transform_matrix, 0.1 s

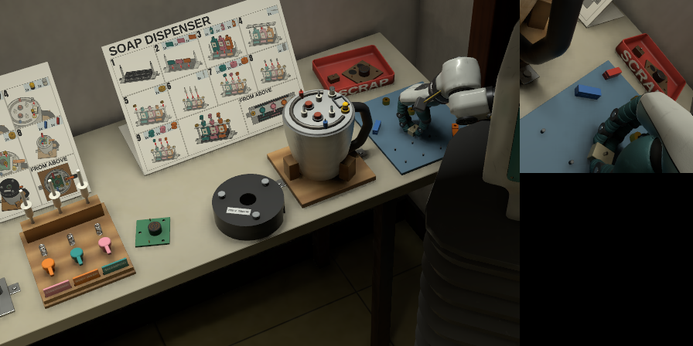R 284 -423 826, 0 1 -100, 89 -47 0, 13, tips 16 32 124, 24 60 126, 6 60 125, -10 40 61, -21 40 55. Base. Camera -34 1037 2150, 32 -64 -70, -93 -37 -7
matrix: 0.466 0.885 -0.002 0.284 0.885 -0.466 0.006 -0.423 0.004 -0.004 -1.000 0.826; gripper: 0.013; thumb: 0.016 0.032 0.124; index: 0.024 0.060 0.126; middle: 0.006 0.060 0.125; ring: -0.010 0.040 0.061; little: -0.021 0.040 0.055
base: 0.000 0.000 0.000

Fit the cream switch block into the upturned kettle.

matrix: 0.466 0.885 -0.002 0.285 0.885 -0.466 0.006 -0.424 0.004 -0.005 -1.000 0.832; gripper: 0.000; thumb: 0.016 0.047 0.120; index: 0.022 0.051 0.123; middle: 0.005 0.052 0.122; ring: -0.010 0.040 0.059; little: -0.021 0.040 0.054
